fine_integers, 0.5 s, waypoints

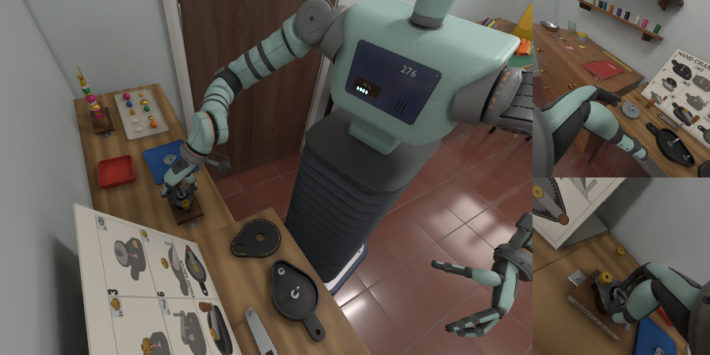R 521 -229 42, 0 0 -100, 97 -26 0, 11, tips 14 23 91, 14 56 92, 5 37 63. L 340 323 154, 54 -71 -45, -72 -67 19, 81, tips 13 10 103, 18 -89 104, 3 -89 105. Base. Camera 682 184 601, -50 -42 -76, -71 70 8
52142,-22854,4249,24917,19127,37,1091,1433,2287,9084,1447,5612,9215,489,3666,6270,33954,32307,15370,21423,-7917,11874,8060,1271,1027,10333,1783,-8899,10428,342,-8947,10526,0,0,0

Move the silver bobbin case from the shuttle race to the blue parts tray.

52130,-22857,4165,24883,19171,45,0,1704,4557,7872,1885,3563,7899,491,3672,5806,33959,32277,15383,21426,-7915,11867,8060,1268,1024,10334,1784,-8896,10429,342,-8945,10527,-1,19,0
